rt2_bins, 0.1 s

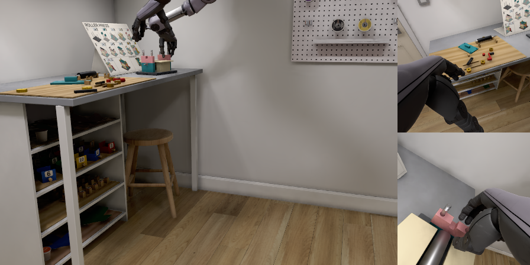R 269 -579 897, 2 -3 -100, -45 -89 1, 34, tips 15 22 125, 23 72 126, 5 71 126, -11 41 66, -27 38 59. L 160 199 1003, -11 -40 -91, -98 21 3, 96, tips 15 12 123, 26 -105 124, 5 -106 125, -16 -106 122, -40 -102 103. Base. Camera -127 1548 998, 10 -96 -24, -99 -10 -1

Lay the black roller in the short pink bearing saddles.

0 128 128 138 128 128 128 147 128 128 128 128 128 128 128 128 128 128 128 128 128 128 128 128 128 128 128 128 128 0 128 128 128 128 128 128 128 128 128 128 128 128 128 128 128 128 128 128
